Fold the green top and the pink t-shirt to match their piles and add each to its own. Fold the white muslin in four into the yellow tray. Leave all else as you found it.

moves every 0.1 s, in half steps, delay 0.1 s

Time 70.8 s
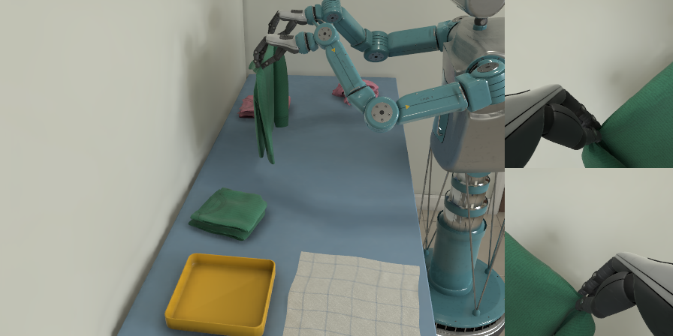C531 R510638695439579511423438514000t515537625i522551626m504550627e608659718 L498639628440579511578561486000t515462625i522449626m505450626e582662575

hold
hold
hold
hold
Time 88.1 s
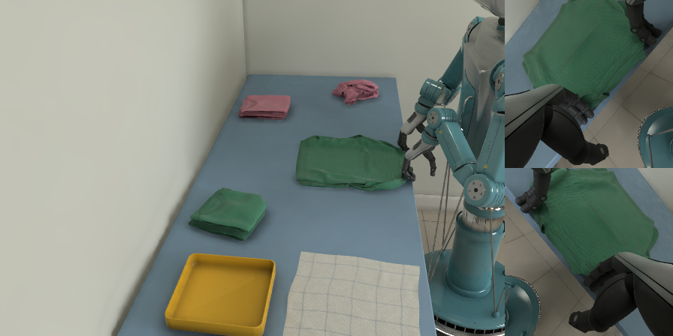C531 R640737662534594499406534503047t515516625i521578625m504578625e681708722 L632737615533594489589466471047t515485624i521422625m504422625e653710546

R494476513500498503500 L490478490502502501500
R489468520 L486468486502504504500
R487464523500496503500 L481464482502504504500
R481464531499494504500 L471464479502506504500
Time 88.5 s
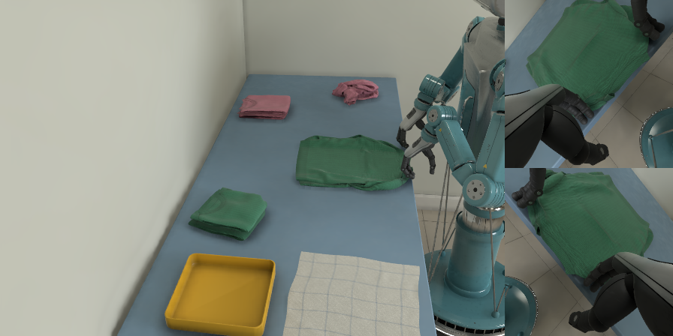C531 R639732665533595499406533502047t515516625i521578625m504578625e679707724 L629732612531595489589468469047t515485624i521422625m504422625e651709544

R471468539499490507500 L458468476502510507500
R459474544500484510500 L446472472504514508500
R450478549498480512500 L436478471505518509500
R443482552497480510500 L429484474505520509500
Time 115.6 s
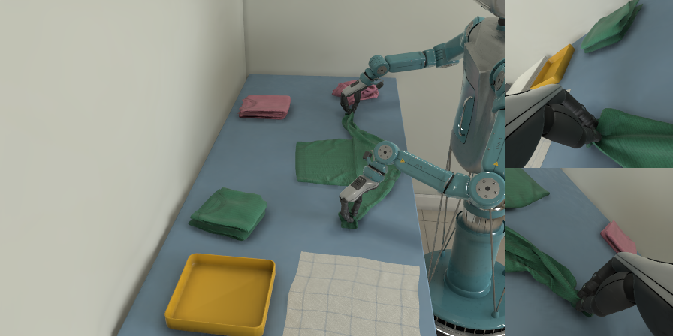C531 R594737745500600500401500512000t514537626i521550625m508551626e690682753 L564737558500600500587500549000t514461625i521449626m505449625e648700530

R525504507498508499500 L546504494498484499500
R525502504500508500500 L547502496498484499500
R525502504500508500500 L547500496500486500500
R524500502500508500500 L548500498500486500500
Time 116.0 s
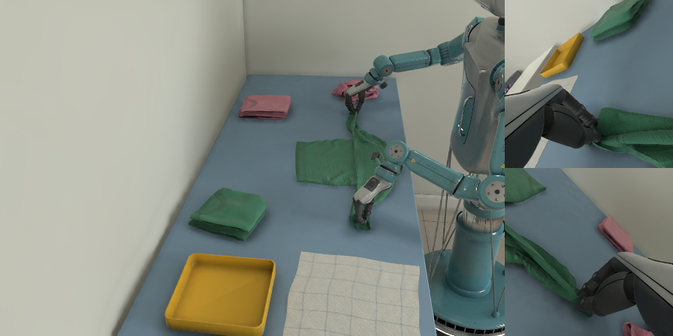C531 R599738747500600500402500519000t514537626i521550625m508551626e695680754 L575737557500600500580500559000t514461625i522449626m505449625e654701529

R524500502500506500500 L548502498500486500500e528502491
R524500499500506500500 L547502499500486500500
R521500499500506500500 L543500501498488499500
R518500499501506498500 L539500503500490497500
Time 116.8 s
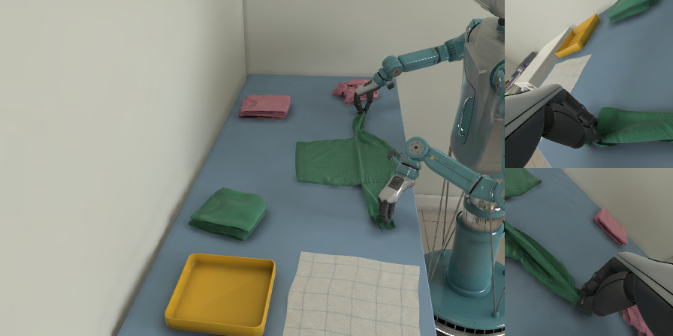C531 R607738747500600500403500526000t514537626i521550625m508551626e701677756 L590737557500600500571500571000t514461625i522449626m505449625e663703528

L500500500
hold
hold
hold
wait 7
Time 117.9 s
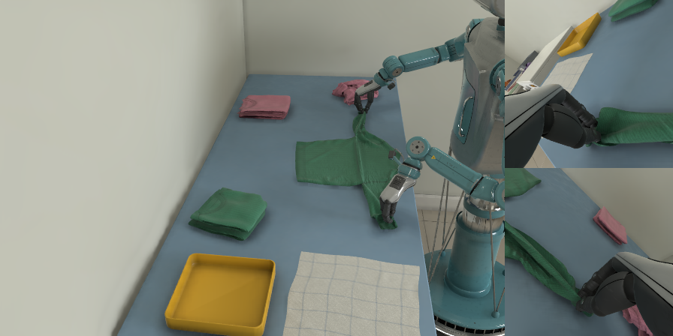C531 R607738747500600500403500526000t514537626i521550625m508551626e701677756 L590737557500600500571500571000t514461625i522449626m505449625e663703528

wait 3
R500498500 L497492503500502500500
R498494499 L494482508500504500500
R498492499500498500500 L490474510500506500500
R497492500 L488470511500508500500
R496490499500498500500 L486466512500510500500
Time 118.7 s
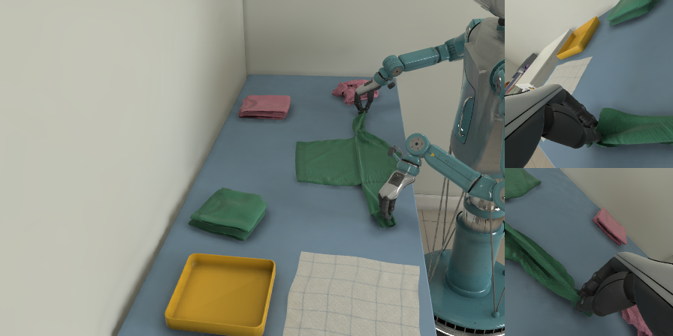C531 R607736746500600500403500525000t514537626i521550625m508551626e701677756 L588733558500600500574500568000t514461625i522449626m505449625e660703529

R497488497500498500500 L485464516500510500500
R495486496500496500500 L483460517500510500500
R493484497 L482456522500512500500
R494482495500496500500 L480454525501514498500e457490506
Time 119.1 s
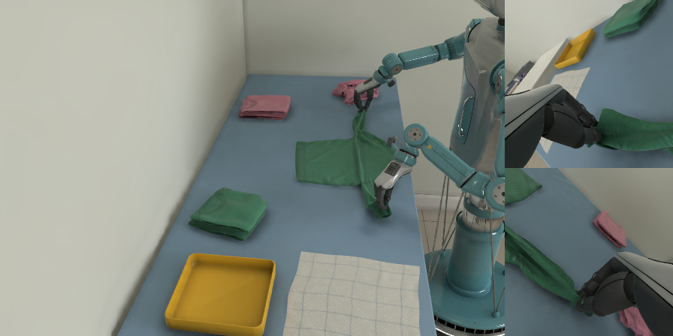C531 R605733746500600500403500523000t514537626i521550625m508551626e700676757 L585724562500600500579500562000t514461625i522449626m505449625e654702530

R492482494 L476452530501514498500
R491478492500496500500 L475450534500516500500
R488476490498496499500 L473452540500518500500
R488472490500494500500 L470456543500520500500e442486520
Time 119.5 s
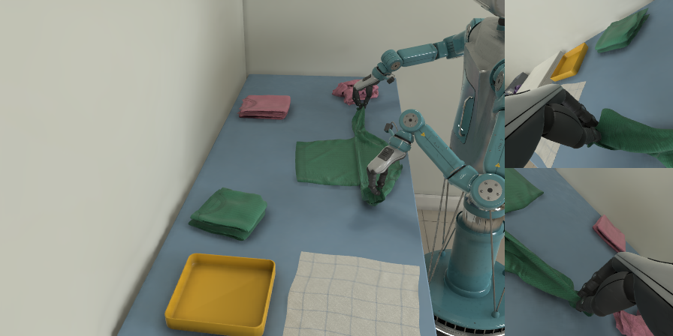C531 R604730744500600500402500521000t514537626i521550625m508551626e698675757 L580715568500600500585500553000t514461625i522449626m505449625e643700533

R486472489500494500500 L468460546500520500500e438472509
R484470487500494500500 L468466549500524500500e444470509
R484468485500492500500 L469472552502526501500e455480518
R484466482500490500500 L469478557503530500500
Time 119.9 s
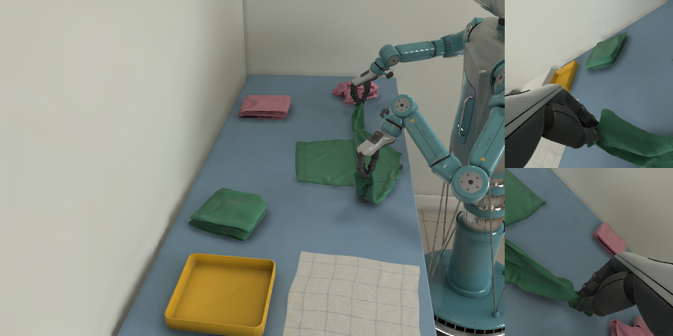C531 R601724742500600500401500516000t514537626i521550625m508551626e695674757 L574707578500600499592500539000t514461625i522449626m505449625e632695536

R483464483500490500500 L470480560501532498500
R481464482498490499500 L470482560500532500500
R482464481498490499500 L471484561502530501500
R481464479500490500500 L471486561502530501500
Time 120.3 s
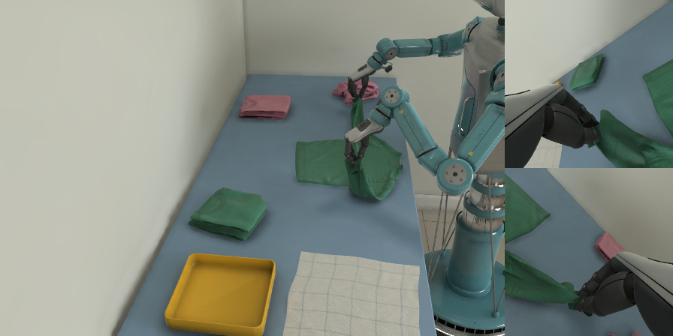C531 R597715738500600500400500508000t514537626i521549625m508551626e690674758 L567703592500600500599500515000t514461625i522449626m505449625e624693543

R480466477499488502500 L471486564502530501500
R479468475499488502500 L473488566502530501500
R479468475500490500500 L476492565500532500500
R477470474500490500500 L477496564500532500500
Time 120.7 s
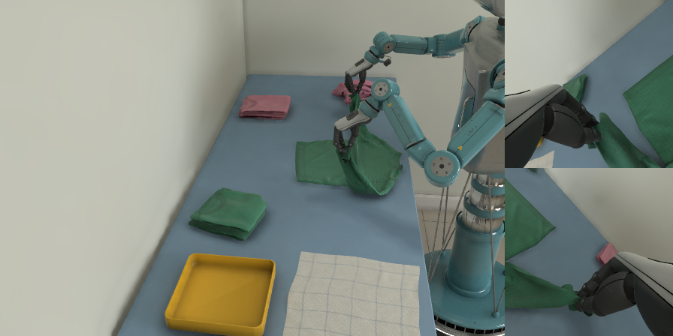C531 R593709733500600500400500501000t514537626i521549625m508551626e684675756 L562701604500600500600500496000t514461625i522449626m505449625e618690551

R476472473500488500500 L478500562502532501500
R476474473500484500500 L481510562502532501500
R477476471500482500500 L482520560500532500500
R477478471500484500500 L486532558500532500500
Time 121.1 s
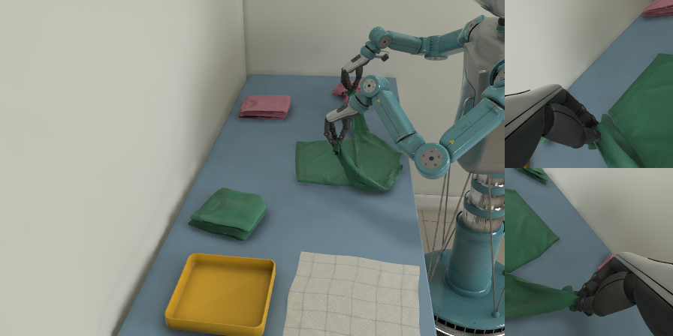C531 R588703728500600500400500491000t514537626i521549625m508551626e676676754 L557702617500600500596500473000t514461625i522449626m505449625e614689557

R479480472500484500500 L486538556502530501500
R478482470500484500500 L489544552503530500500
R478484470500486500500 L488546550502528501500
R478486467500486500500 L491550549500528500500
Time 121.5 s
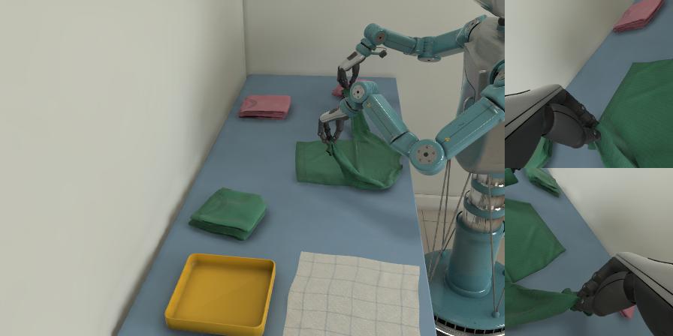C531 R583699722500600500402500480000t514537626i521549625m508551626e669676752 L554710629500600500588500452000t514461625i522449626m505449625e614690562

R476488466500484500500 L492552545500528500500
R475488464499482502500 L495550542502526501500
R473490463499482502500 L496548537502522501500
R476492463500482500500 L498546534500518500500
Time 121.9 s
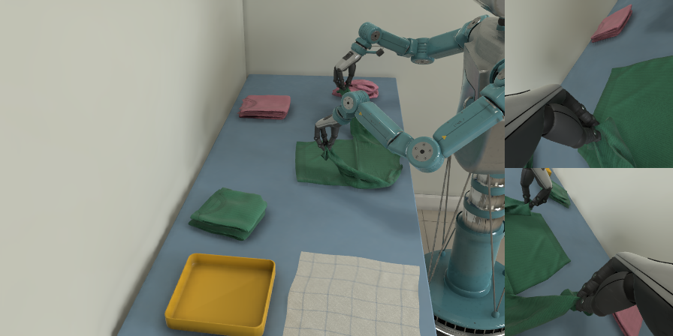C531 R578696713499600500406500467000t514537626i521549625m508551626e661676748 L553722639500600500576500435000t514461625i522449626m505449625e614690567

R477494461500480500500 L499544530500512500500
R479494462500482500500 L500542526502510501500
R479494465500484500500 L499540520502510501500
R481496469500486500500 L500536516500508500500
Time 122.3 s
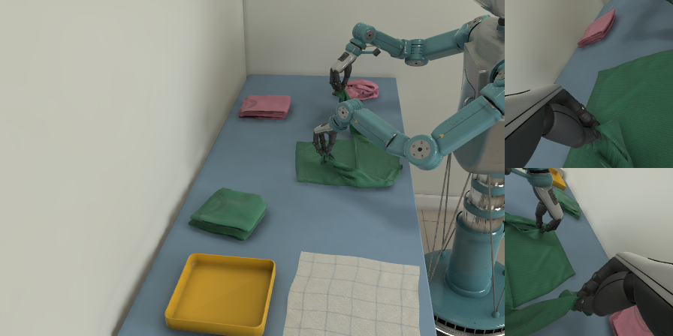C531 R574695706500600500410500456000t514537626i521549625m508551626e654676743 L553730644500600500571500429000t514461625i522449626m505449625e615691572

R483498471500488500500 L499532514500506500500
R486498473500490500500 L500528513500506500500
R488498480499492502500 L502524510500506500500
R493498489499494502500 L502514504
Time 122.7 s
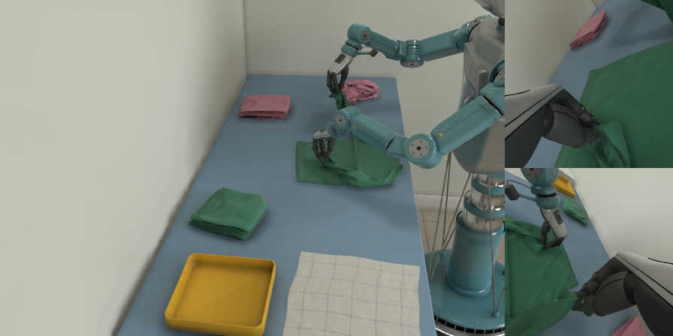C531 R570695700500600500415500448000t514537626i521549625m508551626e649676740 L553737647500600500567500426000t514461625i522449626m505449625e615692574

R498500496 L500506503
hold
hold
hold
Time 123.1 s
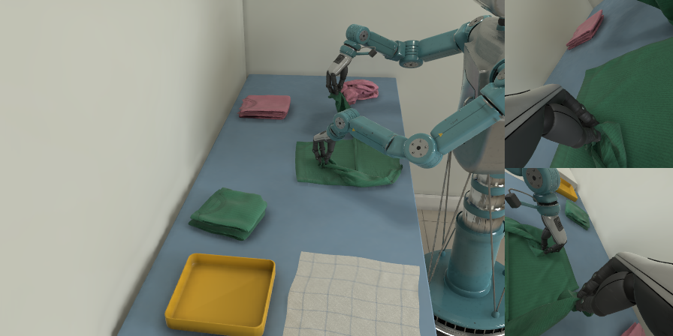C531 R570695700499600500415499447000t514537626i521549625m508551626e649676740 L553738647500600500567500425000t514461625i522449626m505449625e615692575

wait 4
L500498500
L500496500t504470486i498519491m499506496
L500496500t502494496i499499498m499491499
L500496500t501518500i500480500m499477501
Lt501525500i501478500m500480500
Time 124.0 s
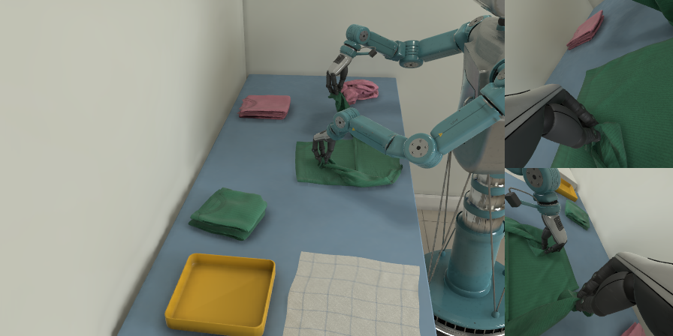C531 R570695700499600500415499447000t514537626i521549625m508551626e649676740 L553737647500600500567500425005t514462624i521444625m504440625e615692575

L500496500t501527500i500478499m500483500
L500496500t500513499i500488499m500491499
L500496500t500503499m500495500
L500498500t500499500
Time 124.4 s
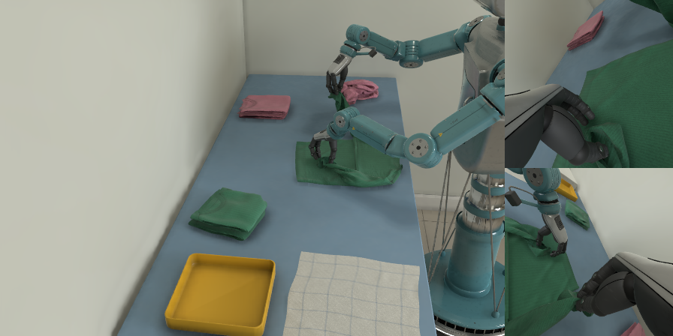C531 R570695700499600500415499447000t514537626i521549625m508551626e649676740 L553736647500600500567500425048t515486624i521422625m504423625e615692575

L500498500
L500498500
hold
hold
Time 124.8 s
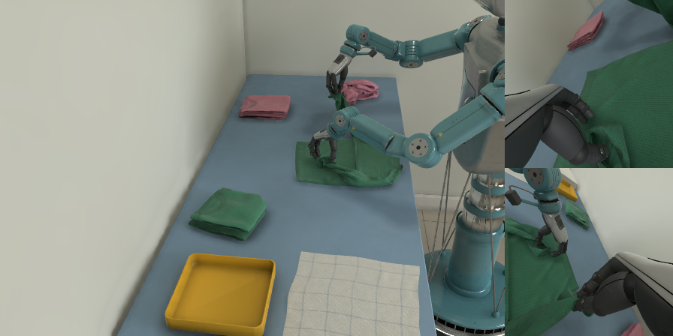C531 R570695700499600500415499447000t514537626i521549625m508551626e649676740 L553736647500600500567500425047t515485624i521422625m504422625e615692575

R495502491501496498500 L500490497
R488506480501492498500 L498478496
R483510471500490500500 L495468493
R481514467500488500500 L495466491
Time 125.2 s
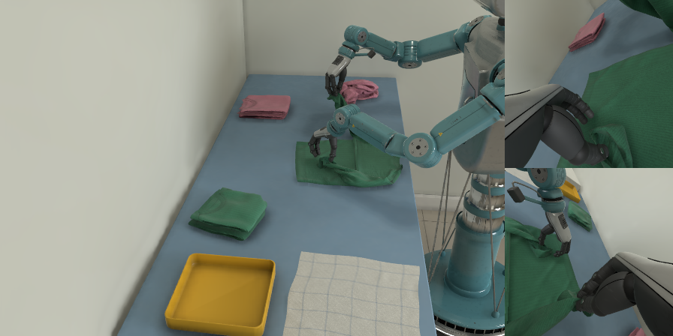C531 R567696696500600500418500443000t514537626i521549625m508551626e646676737 L552732647500600500567500425047t515485624i521422625m504422625e614691574

R479520460500486500500 L493466484
R475528454500486500500 L490468477500502500500
R472534455499488502500 L487474469500504500500
R474540456499488502500 L483476461500504500500
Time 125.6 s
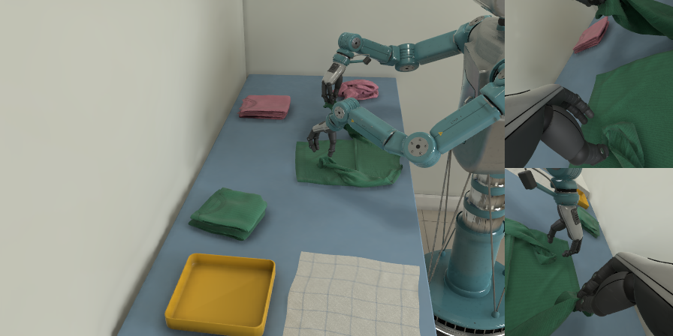C531 R562702686500600500424500435000t514537626i521549625m508551626e641677730 L550725641500600500565500424047t515485624i521422625m504422625e612689570

R476546460500490500500 L481478454501504498500
R477548461500490500500 L478482451500504500500e489482466
R479548462500490500500 L476486450500504500500
R480550464500490500500 L476488450500504500500
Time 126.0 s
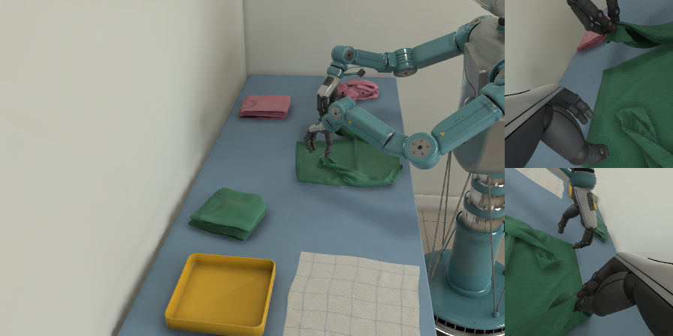C531 R557712678500600500429500429000t514537626i521549625m508551626e637679723 L545721631500600500563500422047t515485624i521422625m504422625e611686563

R482552462500490500500 L478492451500504500500
R483550463500490503500 L477496456500504500500
R485550462500492503500 L479500460500506500500
R486552463500494500500 L479504462
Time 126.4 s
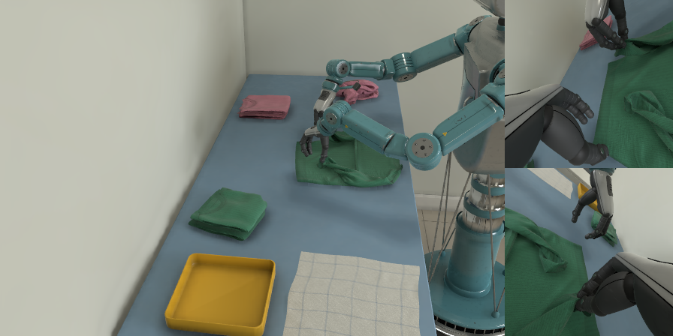C531 R554722671500600500434500425000t514537626i521549625m508551626e635681715 L541720623500600500561500421047t515485624i521422625m504422625e610683559

R486552466500494500500 L479508465498504499500
R488550467500494500500 L479510468498504499500
R491544472500494500500 L483510473500504500500
R493538477 L486512479
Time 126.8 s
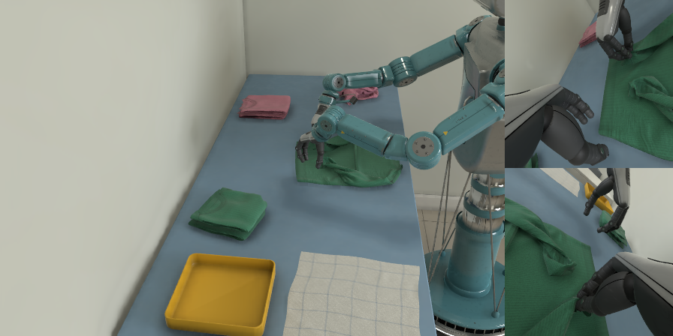C531 R551733664500600500437500422000t514537626i521549625m508551626e632681706 L537723615500600500558500419047t515485624i521422625m504422625e609682557

R495532481 L488510483500502500500
R497526485500498500500 L490508487500502500500
R496514492 L495504493
hold
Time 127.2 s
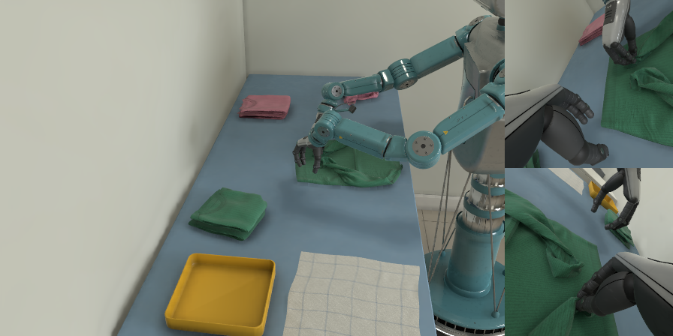C531 R551738661500600500438500421000t514537626i521549625m508551625e631681701 L535724613500600500557500418047t515485624i521422625m504422625e609681557

R500500500 L500502500
hold
hold
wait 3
R500500500t505536482i498480490m497489494
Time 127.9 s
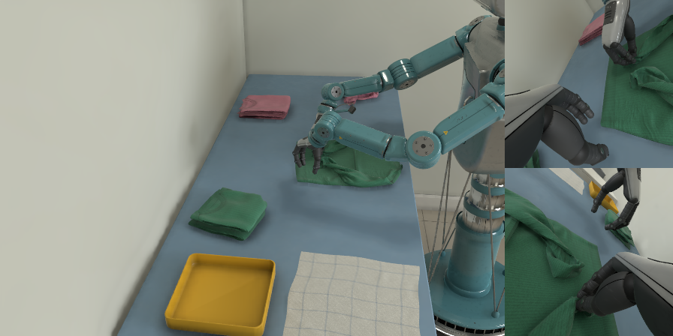C531 R551737661500600500438500422000t514537626i521549625m508551625e631681701 L535724613500600500557500418047t515485624i521422625m504422625e609681557

R500498500t503517492i499496497m497502498
R500496500t501492498i500517501m498517500
R500496500t502481499i500522501m501522501
R500496500t501476500i500520499m500519500
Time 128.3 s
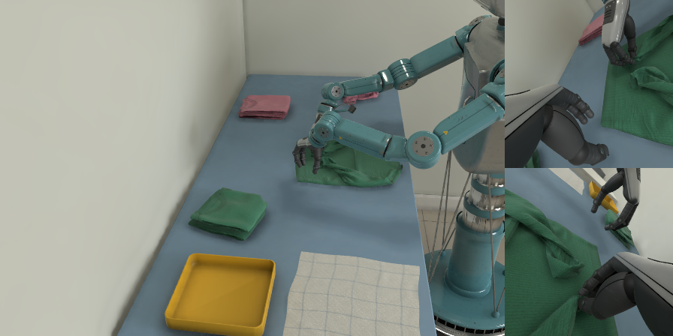C531 R551737661500600500438500422016t515532624i521562626m504564625e631681702 L535724613500600500557500418047t515485624i521422625m504422625e609681557

R500496500t500484500i500515499m500512500
R500496500t500495500i500507499
R499496502m500502500
R499496502
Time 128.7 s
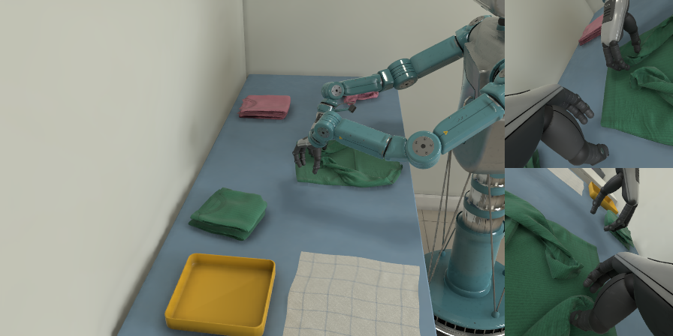C531 R551736661500600500438500421044t515517624i521576625m504576625e631681702 L535724613500600500557500418047t515485624i521422625m504422625e609681557

R500496500
hold
hold
hold
R500488500 L500502503500496500500t500495500i500504500m500504500
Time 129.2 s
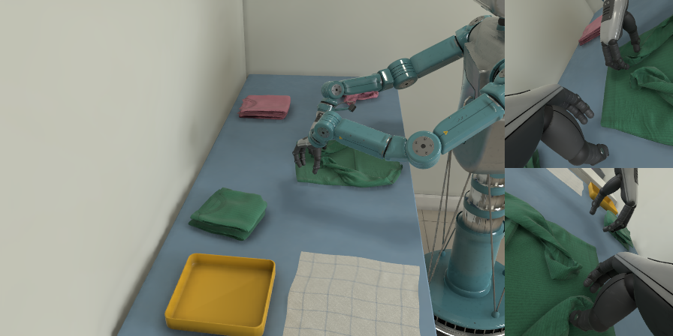C531 R551736661500600500438500421043t515518624i521576625m504576625e631681702 L535724613500600500557500418047t515485624i521422625m504422625e609681557

R503476500500502500500 L501506506500490500500t500491499i500505500m500502500
R506466499 L501508508500484500500t500498500i500501500
R510464498500504500500 L501510511500480500500t500496500i500502500m500502500
R515464494500508500500 L501510511500476500500t501487498i500509499m500506499
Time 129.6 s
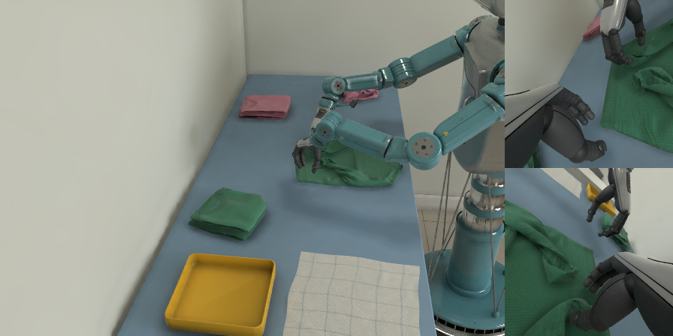C531 R552728661500600500436500423043t515518624i521576625m504576625e632681705 L535726615500600500567500426038t515479624i521426625m504426625e610683558

R524470489500512500500 L501512511500474500500t500498500i500501500m500501500
R542476477500514500500 L501510511500474500500t500504501
R556480463500516500500 L504508511500476500500
R562486455500516500500e527526517 L504506508499478502500
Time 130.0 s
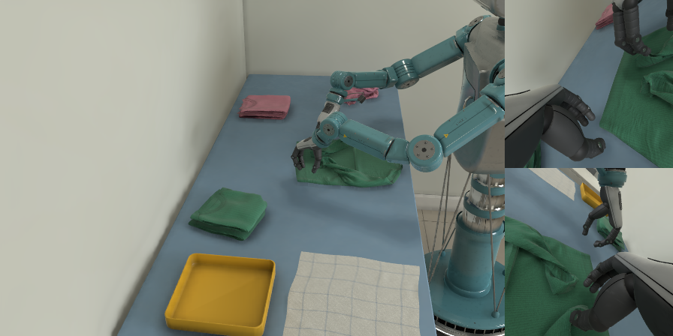C531 R560724656500600500429500429043t515518624i521576625m504576625e636686710 L536728617501600500578500438037t515478624i521427625m504426625e612686559

R563490451500514500500 L502504507499482502500t500502500
R561492449500514500500 L501504506500482500500
R561494446498514499500 L502506507500482500500
R561496446498514499500 L503506505500482500500
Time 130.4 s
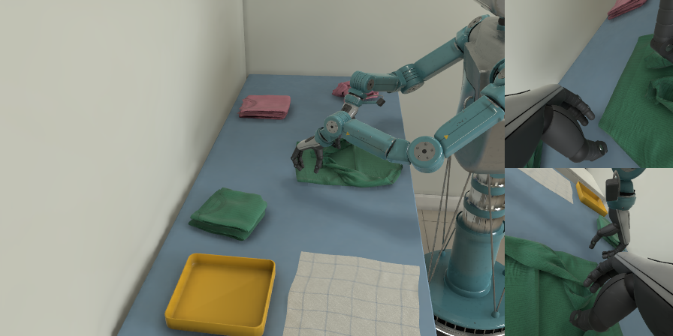C531 R573722646499600500422500437043t515518624i521576625m504576625e641691710 L536729618500600500586500449039t515480624i521426625m504426625e613688561

R560498448500514500500 L503506505500482500500
R558500447501514498500 L503506505500482500500
R556504443501512498500 L504508508500480500500
R554512443500512500500 L505510507500480500500
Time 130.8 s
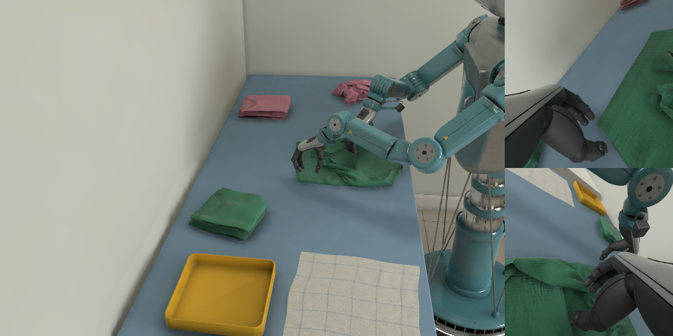C531 R586722633500600500416500446043t515518624i521576625m504576625e645697704 L537730620500600500593500463039t515480624i521426625m504426625e614689563

R551518443500512500500 L505510507500480500500
R548524446500512500500 L506508505500482500500
R544524448500512500500 L506508505499484502500
R536524455500510500500 L506508505499486502500
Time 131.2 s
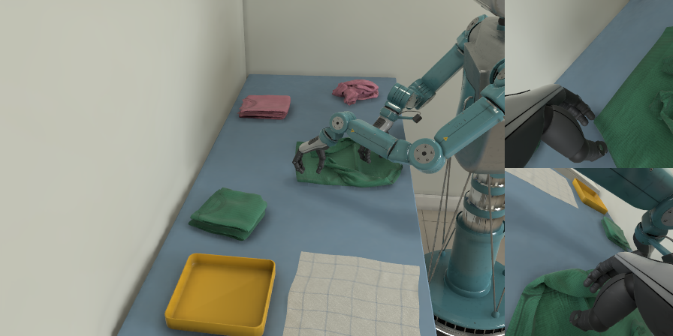C531 R595726623500600500412500453043t515518624i521576625m504576625e649702696 L538732621500600500597500474039t515480624i521426625m504426625e615691566

R530524460500508500500 L505508504500488500500
R524522468500506500500 L503508503500490500500
R520516475500504500500 L503506503500492500500
R511508486
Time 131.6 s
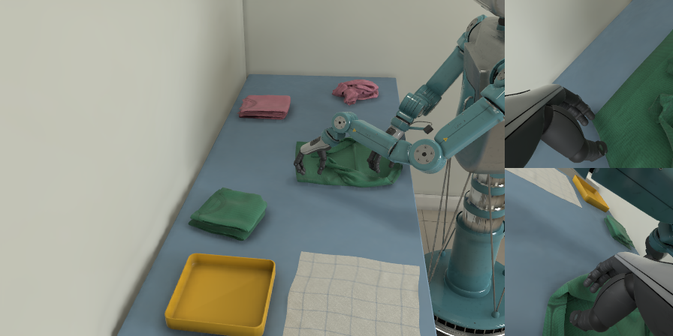C531 R601731615500600500410500457043t515518624i521576625m504576625e652704690 L539734621500600500598500482039t515480624i521426625m504426625e616693567

R504504495 L502500501500498500500
hold
hold
hold
R506502499500508500500 L498502499
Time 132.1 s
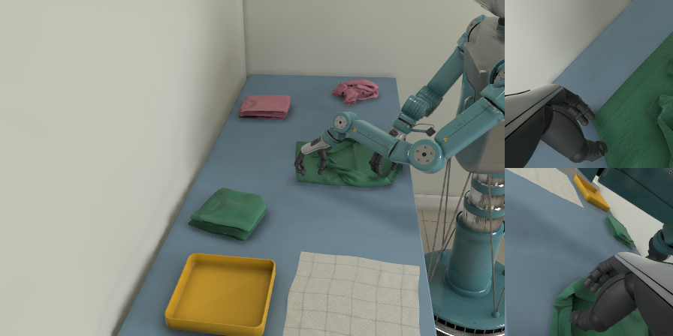C531 R601731615500600500410500457043t515518624i521576625m504576625e653704689 L539734622500600500598500483039t515480624i521426625m504426625e616693568

R514504498500514500500e508506493 L497506500500502500500
R524510496500522500500e505504494 L497510500
R527514496500526500500e502502494 L497512500500504500500
R524518496500530500500e500500490 L497514500500504500500
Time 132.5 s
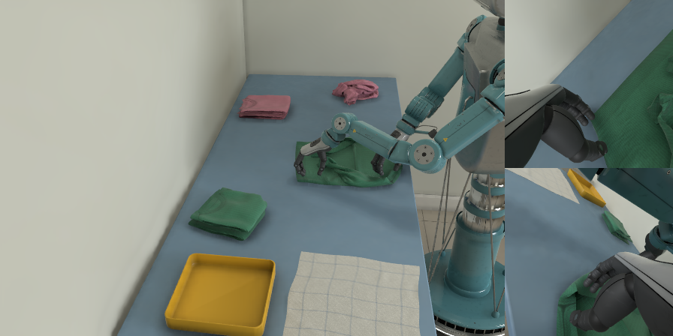C531 R604733615500600500405500468043t515518624i521576625m504576625e654705688 L538735622500600500598500482039t515480624i521426625m504426625e616693568

R520522498500530500500e498498490 L497518500500504500500
R514526498500522500500e491494498 L499520502
R511528499e488494506 L500520500
R506524502e494496508 L500516500
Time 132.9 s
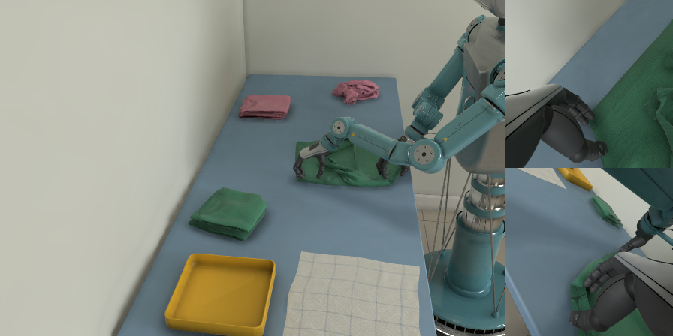C531 R608738614499600500401499486043t515518624i521576625m504576625e653704688 L538739622500600500598500479039t515480624i521426625m504426625e617693568

R503520503e502500504 L500514500
R502512501e503502500
Re501502498 L500504500
R500502500
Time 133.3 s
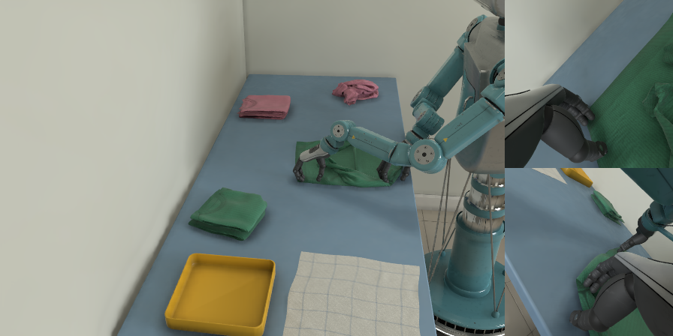C531 R609741615499600500401499486043t515518624i521576625m504576625e653705688 L538741622500600500598500479039t515481624i521427625m504426625e617694569

Ri500499501m500500501 Li500500501
hold
Rt500505500i500496500m500496500 Lt500495500i500504500m500504500
Ri500494500m500495500 Li500505500
Ri500494500m500495500 Lt500495500i500506500m500504500
Rt500504500i500495500m500495500 Lt500495500i500505500m500504500
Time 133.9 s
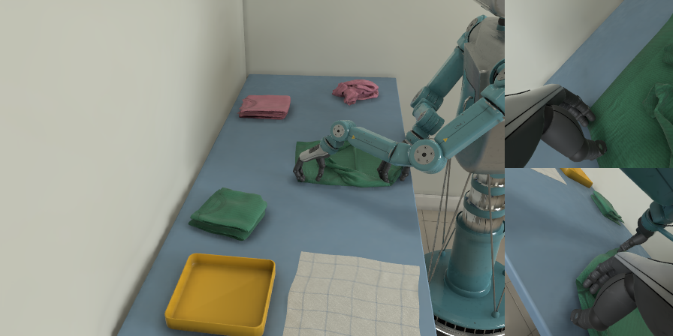C531 R609741614499600500401499486036t515522624i521572626m504572625e653705688 L538741622500600500598500479033t515477624i521430625m504429625e617694569

R500502500501502498500t500504500i500494500m500495500 Lt500495500i500506500m500504500
Ri500494500m500495500 Lt500495500i500506500m500504500
Rt500504500i500494500m500495500 Lt500495500i500506500m500504500
Rt500504500i500494500m500495500 Lt500495500i500506500m500504501
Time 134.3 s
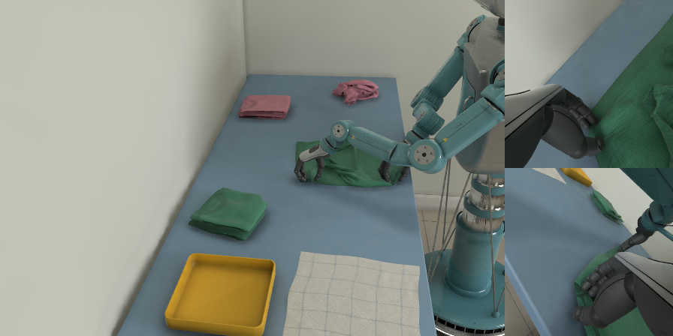C531 R609740614499600500401499487025t515526624i521566626m504566625e653705688 L538740622500600500598500479021t515472625i521437626m504435625e617694569

Rt500504500i500493500m500495500 Lt500495500i500506500m500504501
Rt500504500i500493500m500495500 Lt500495500i500506500m500505500
Rt500504500i500493499m500495500 Lt500494500i500507500m500506500
Rt500504500i500492499m500495500 Lt500494500i500507500m500506500
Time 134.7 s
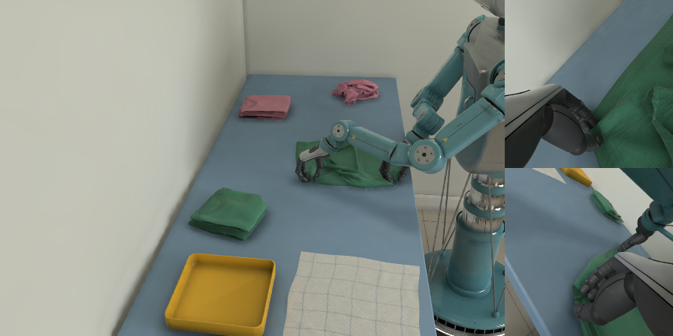C531 R609740614499600500401499487015t516530624i521559626m504561625e653705688 L538740622500600500598500479011t515467625i521443626m504439626e617694569

Rt499504500i500493500m500495500 Lt500494500i500508499m500506500
Rt499505500m500495500 Lt500494500i500508498m500506500
Rt500505500i500493499m500495500 Lt500493499m500506499
Rt500505500i500493498m500494500 Lt500494499i500504499m500506499
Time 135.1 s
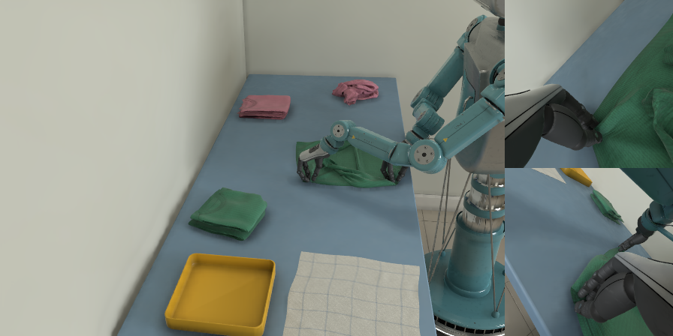C531 R609740615500600500401500487004t515535625i521553626m504555626e653705688 L538740622500600500598500479001t515464626i521448626m504446626e617694569

Rt500505500m500494500 Lt500496499m500506499
Rt500506500m500494500 Lt500489496i499508497m500503498
Rt500507499m500495499 Lt502475490i498516493m501507496
Rt500508499m500497499 Lt504463482i497524488m501510493
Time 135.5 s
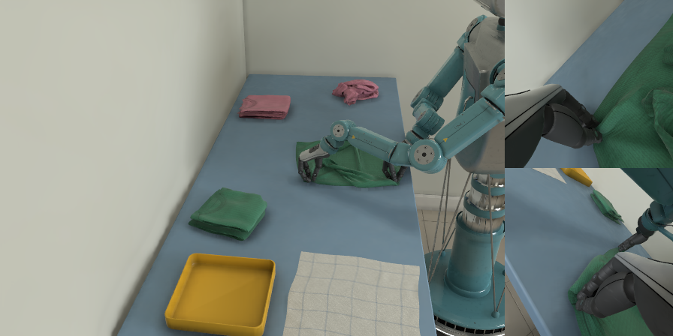C531 R609740614500600500401500486000t515538625i521548625m504549627e653705688 L538740622500600500598500479000t515463625i522450625m504450625e617694569

Rt500508499 Lt505460480i496525487m501511493
Rt500508499
Rt501510496i500495498m501495497 Lm501510495
Rt503524490i498486494m501490495
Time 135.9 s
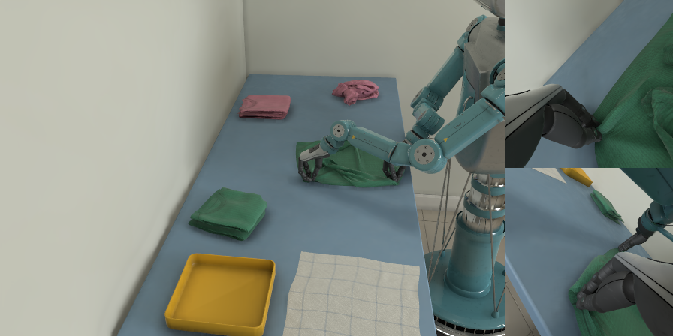C531 R609740614500600500401500486000t514540626i521549625m504550627e653705688 L538740622500600500598500479000t515462625i522450626m504452624e617694569

Rt505535482i497478489m502486492
R500504500t505536480i496478488m502486492
Rt506534481i495480489
hold
